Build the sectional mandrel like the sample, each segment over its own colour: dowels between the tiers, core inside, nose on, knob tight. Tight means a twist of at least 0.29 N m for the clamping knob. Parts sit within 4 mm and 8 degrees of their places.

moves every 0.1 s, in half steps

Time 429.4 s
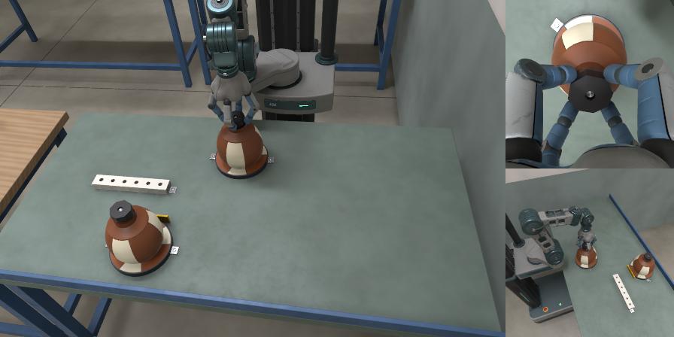C548 R472689470501600501598499481050t500464658i536500658m500534658r467500658e474606539

R500500500500528500500t500502499i499500500m500498499r501500500
R500500500500560500500t500508498i492500497m500491497r507500497
R500500500500586500500t500513496i482500494m500482494r515500494
R500500500500600500500t500517494i476500491m500475490r523500490
R500500500500606500500
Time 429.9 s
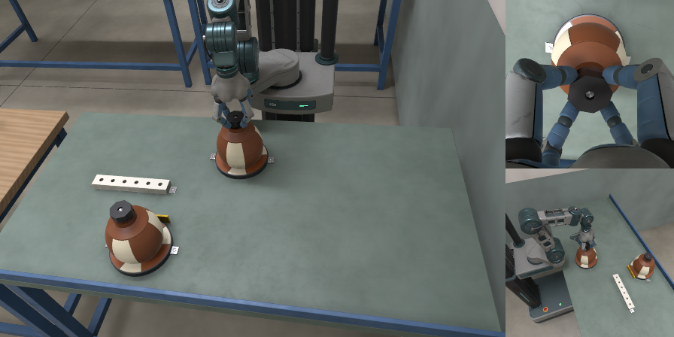C548 R471689470501600500564499423047t500466657i535500657m500532657r469500657e477607540

R500498500500608500500m500477490
R500498500500610500500e515506503
R500500500500608500500
R501498502500608500500
R501498502500608500500
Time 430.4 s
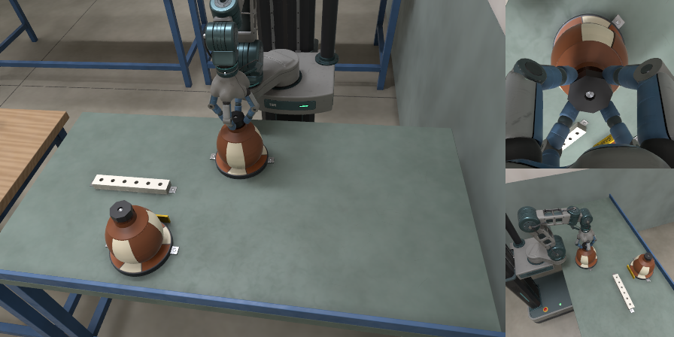C548 R471689470500600499469499405047t500466657i534500657m500532657r469500657e482608540

R501500502500608500500
R503498501500608500500
R503498501500608500500
R503500501500608500500
R502498499500608500500
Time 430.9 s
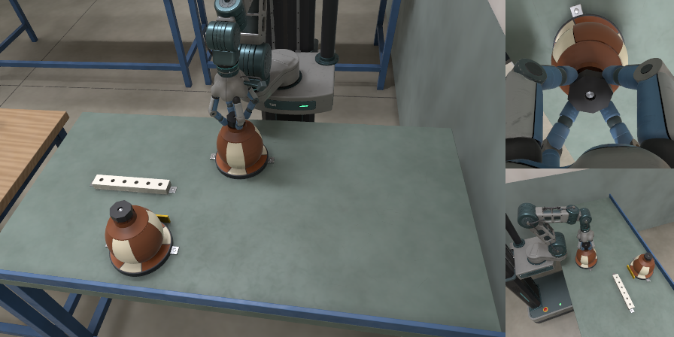C548 R471689470499600499403499475047t500466657i534500657m500532657r469500657e491610539

R502498499500608500500e529502491
R504498498500608500500
R504498498500606500500
R504498498500586500500
R502498499500558500500
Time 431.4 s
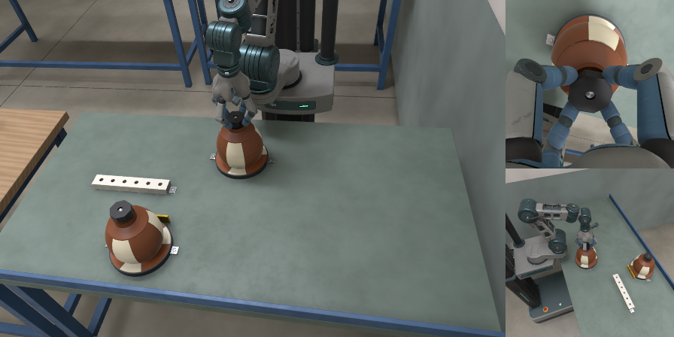C548 R472689471499600500419499558047t500466657i535500657m500532657r469500657e499610536

R502498499500532500500
hold
hold
R500500500500500500500
hold
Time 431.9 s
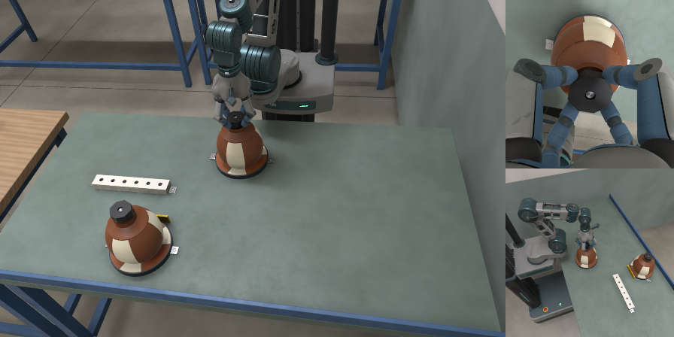C548 R472689471499600500423499564047t500466657i535500657m500532657r469500657e500610535

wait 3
Rt500513496i481499493m500480492r519499492
R502502499t500505498i492500497m500491497r508500497
Rt500499500i501500500m500501500r499500500
R500500500t500497500i503500500m500503500r497500500
R500498500t500496500i504500500m500504500r496500500
R500496500
R500484500i501500500m500503500r497500500
R504472498m500503500r497500500
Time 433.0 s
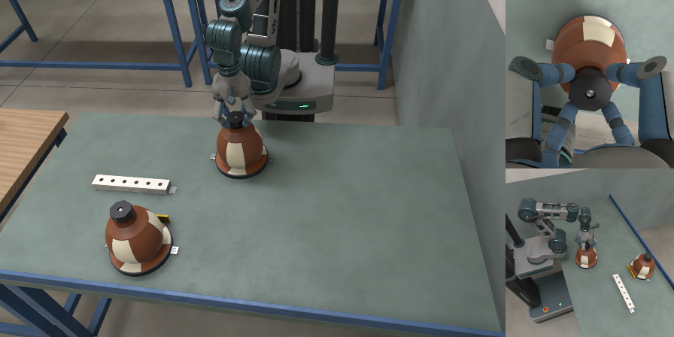C548 R472688471499600500424499565056t500462657i539500657m500537658r464500657e501610536

R513458495t500499500r497500500
R530448488
R556450477
R581458465t500494500i506500500m500506500r493500500
R596472459t500484500i517500500m500516500r483500500
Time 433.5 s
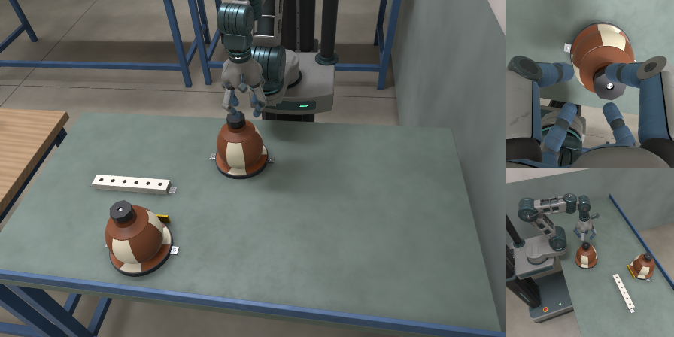C548 R483676466499600500424499565062t500460657i540500657m500540658r460500657e503610535

R603486458
R601502459t500490500i511500500
R595516460
R578524467e512490468
R559526475
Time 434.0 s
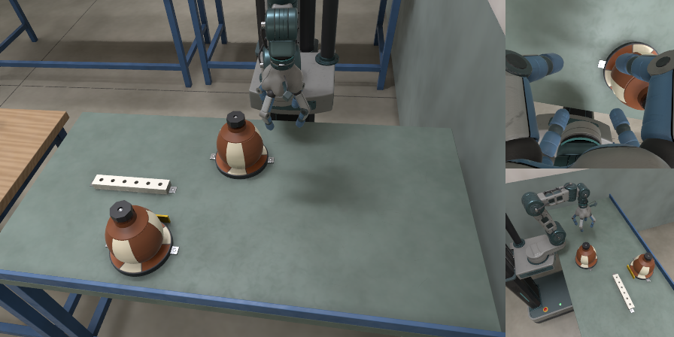C548 R508677455498600501424498565091t500445657i555500657m500555658r445500657e507607527

R539524484m500501500
R527520490
R512512496
R502504499
hold
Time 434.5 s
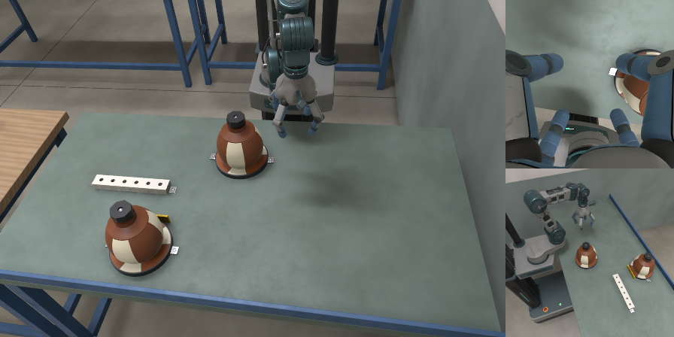C548 R514681453499600500424499565092t500445657i555500657m500555658r445500657e509607524

hold
hold
hold
hold
hold
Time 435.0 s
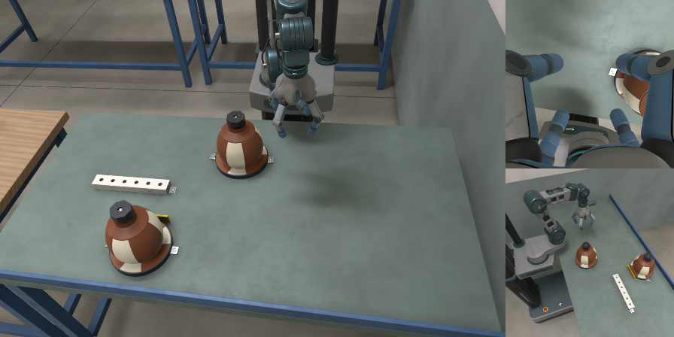C548 R514681453499600500424499565092t500445657i555500657m500555658r445500657e509607524

hold
hold
hold
hold
hold
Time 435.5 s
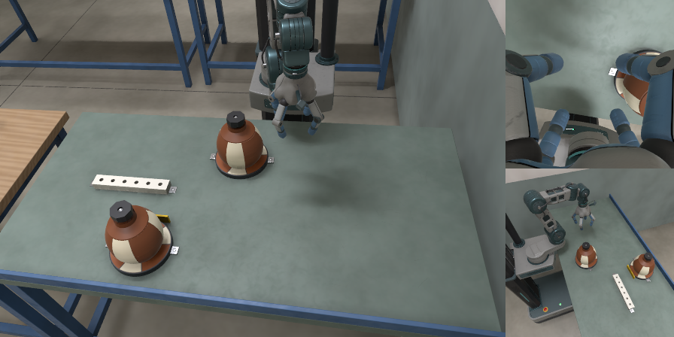C548 R514681453499600500424499565092t500445657i555500657m500555658r445500657e509607524

done
